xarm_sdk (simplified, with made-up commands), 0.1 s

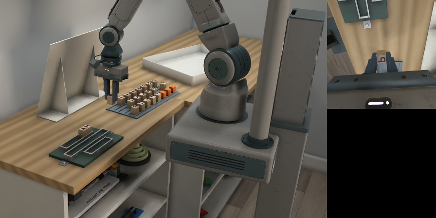R 460 -28 901, 0 -1 -100, 99 -15 0, 21. Base. Camera -176 1294 1505, 29 -87 -40, -94 -34 5
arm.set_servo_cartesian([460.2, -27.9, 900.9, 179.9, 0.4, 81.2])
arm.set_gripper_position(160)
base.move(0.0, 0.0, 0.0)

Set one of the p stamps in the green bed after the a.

arm.set_servo_cartesian([470.6, 37.7, 901.1, 180.0, 0.3, 81.5])
arm.set_gripper_position(84)
